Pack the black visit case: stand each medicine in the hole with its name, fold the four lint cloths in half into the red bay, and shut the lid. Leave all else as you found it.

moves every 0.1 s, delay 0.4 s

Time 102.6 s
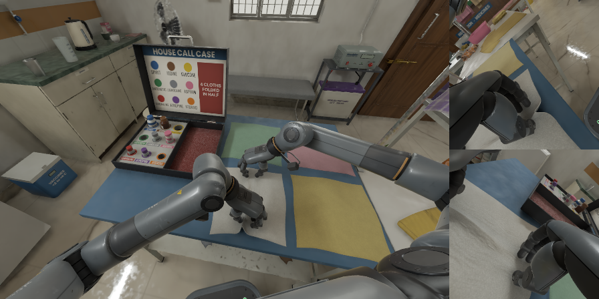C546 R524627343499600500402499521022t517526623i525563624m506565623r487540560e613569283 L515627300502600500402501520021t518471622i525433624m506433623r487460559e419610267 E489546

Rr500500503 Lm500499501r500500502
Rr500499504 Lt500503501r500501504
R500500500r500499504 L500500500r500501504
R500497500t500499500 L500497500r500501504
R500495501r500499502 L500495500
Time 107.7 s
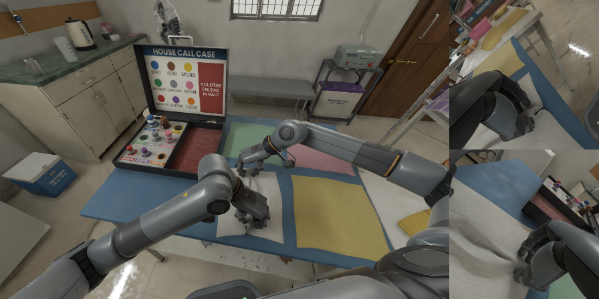C546 R522627344501600500401501517020t517530623i525567624m506564624r487541561e611570286 L517627300499600500401499517020t517469623i526431625m506435624r487459560e421610268 E489546

R502503500t500504500i500497500m500499500 L498503501t500497499i500506499m500502499
Rt501509498i500494499m500497499r500500499 L497503501t501491497i499508498m500504498r500500499
R503502500t501514496i499491498m500494498r500500497 L497502501t501486496i499511498m500507498r500500497
Rt501512496i499491498m500494498
R501502500i499493498r500500497 Lr500500497
Rt500504499r500500497 Lt501495498i499506498m500503499r500500497
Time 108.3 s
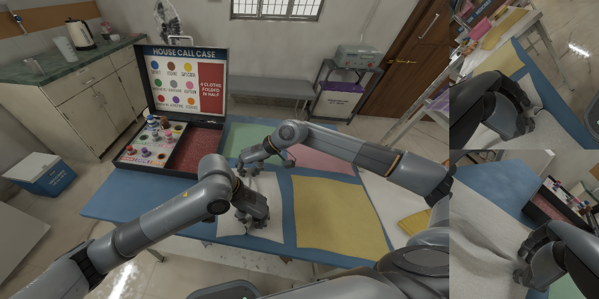C546 R522626344501600500401501517020t517530623i525568625m506564624r487540565e611570286 L517627300499600500401499517019t517468623i525431625m506436624r487460564e421610268 E489546

Ri500496499m500498500 Lt501495498i500506498
Rt500503500r500501497 Lm500503499r500499497
Rt500504499m500497499 Lt501495499m500503499
Ri500496499r500501498
Rt500505499i500495499m500496499r500501499 Lt501494499m500503499r500499499
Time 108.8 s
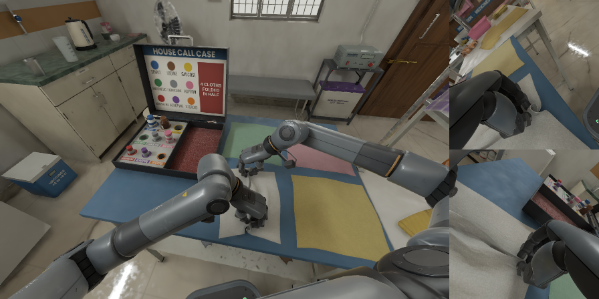C546 R523627343502600500401502517001t518542620i525560623m506558622r487540560e611570286 L517627300499600500401499517002t517458620i525439624m506441623r487460560e421610268 E489546

Rr500501499 Li499506499m500504499
Rr500501499 Lt502494498r500499499
Rt501506498i500495499m500496499 Lt502493498i499507499
Lm500504498
Ri500494499 Lt502492497i499507498m500505498
Rt501507498m500495498 Li499508498
hold
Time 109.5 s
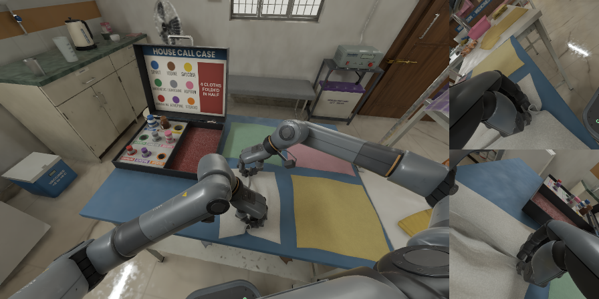C546 R523627344502600500401502517000t518542621i525559623m506557623r486543556e611570286 L517627300498600500401498517000t517458621i525440624m506442623r486458556e421610268 E489546

Ri500494498
Rt501508497m500495498 Lt502491497
R501500500 L499500501m500505499
R501496500500500500500 L499495501500500500500
R500490500500500501500 L499489500
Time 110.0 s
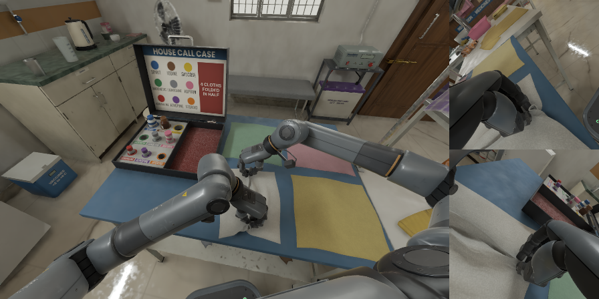C546 R523627344502600500401502517000t518542621i524558624m506556623r486543556e611570286 L517627300499600500401499517000t516458621i525441625m506443623r486457556e421610268 E489546

R500485500 L500485500500500499500t502490496i499508497
R500482501500500501500 L500483501m500505497
R500482501 L500482501500500499500
R501483502 L500482502m500505498
R501483502 L499483503
R500482502 L499482503
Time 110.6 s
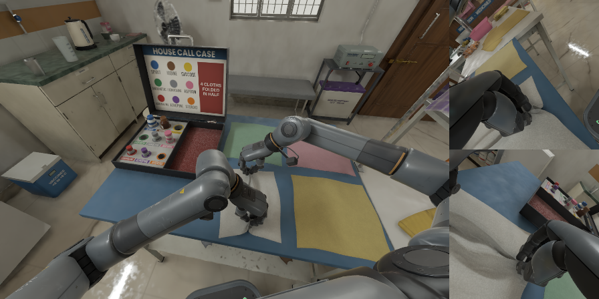C546 R523623343501600500401501517000t518542621i524557624m506554622r486543556e612568285 L517623300499600500401499517000t517459622i524442625m506444624r486457556e421609269 E489546

R500482503 L500482503
R501485503 L499485502
R501490502 L499490502
R500494501 L500494501
hold
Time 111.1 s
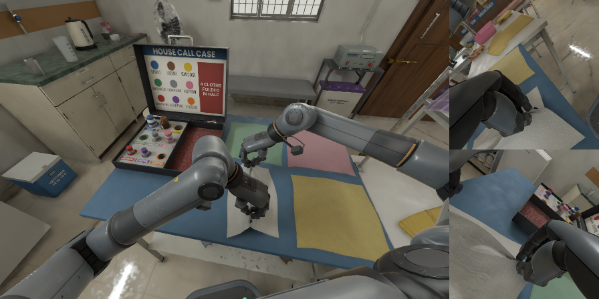C546 R523613344500600500401500517000t518542621i524557624m506554622r486543556e613564286 L516613301500600500401500517000t516459622i524442624m506444623r486457556e422606273 E489546

hold
hold
hold
R500493504501500500500 L500493504e505499503
R501484509 L500484509
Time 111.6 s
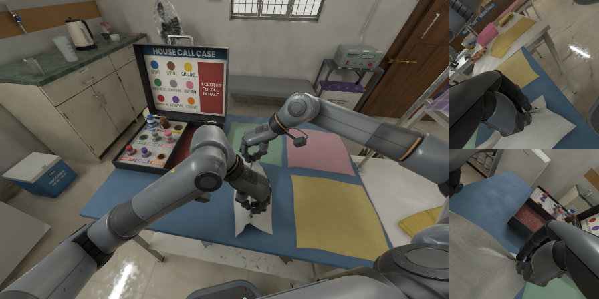C546 R523608345500600500401500517000t518542621i524557624m506554622r486543556e612563287 L516608302500600500401500517000t516459622i524442624m506444624r486457556e424604276 E489546

R501477513502500500500 L500477513
R500474515502500499500 L499474516
R496474518502500499500 L495473519
R491476520503500500500 L490476520
R484482521503500500500 L485482522
R480487522503500499500 L480488523
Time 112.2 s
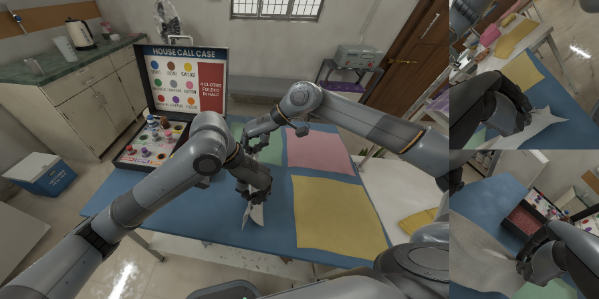C546 R524600350500600502401500517000t518542621i524557624m506554622r486543556e611561288 L516600306500600500401500517000t516459622i524442624m506444624r486457556e426602279 E489546

R476493521504500499500 L476493522e483486505
R474496521504500499500 L474497521e478485503
R473499520504500500500 L473499521
R473500519504500500500 L473500520
R473500519504501500500 L473500520
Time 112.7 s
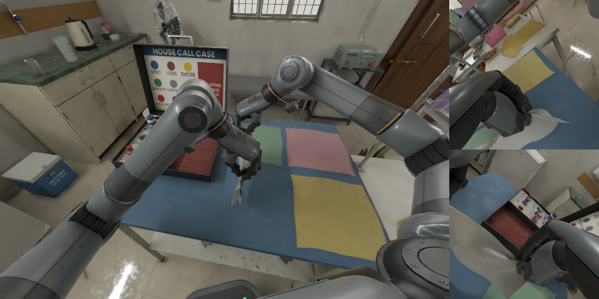C546 R516589361501600507401500517000t518542621i524557624m506554622r486543556e603560299 L509590318501600500401501517000t516459622i524442624m506444624r486457556e426595286 E489546

R473500519503501500500 L473500520500500501500
R473500519503500500500 L473500520
R473500520504500500500 L473501520e482486500
R473500520504500500500 L473501519e482484500
R473500519503500499500 L473500519
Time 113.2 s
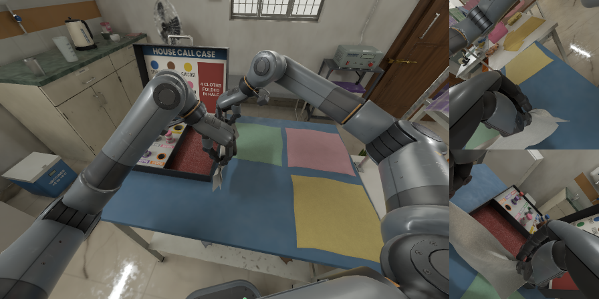C546 R501589373502599513402500517000t518542621i524557624m506554622r486543556e590562310 L494589330501600500401501517000t516459622i524442624m506444624r486457556e417590286 E489546

R473500519503500499500 L474500520
R473500519504500500500 L473500520
R473500520504500500500 L473500520
R473500519504500500500 L474501520e492487502
R473500519504500500500 L473500520e489482502
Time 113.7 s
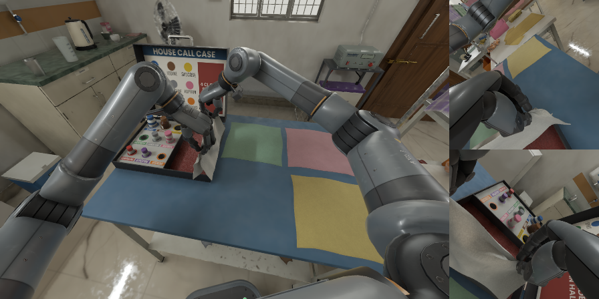C546 R486590384504598517401501517000t518542621i524557624m506554622r486543556e575561318 L479590341500600500401500517000t516459622i524442624m506444624r486457556e410584286 E489546

R474500519503500500500 L474500519e492484502
R480500514503500500500 L480500515
R487500509 L487500509
R495499505 L495499504
hold
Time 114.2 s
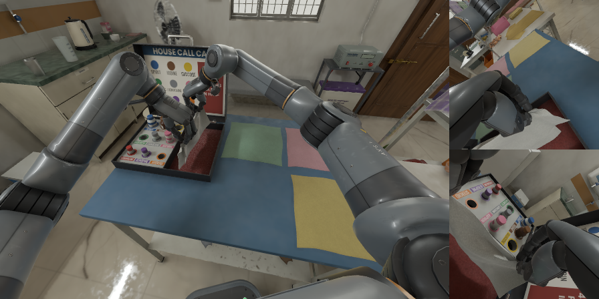C546 R472590395504597523401500517000t518542621i524557624m506554622r486543556e556558322 L464590352500600500401500517000t516459622i524442624m506444623r486457556e406578287 E489546

hold
R500500500
hold
hold
hold
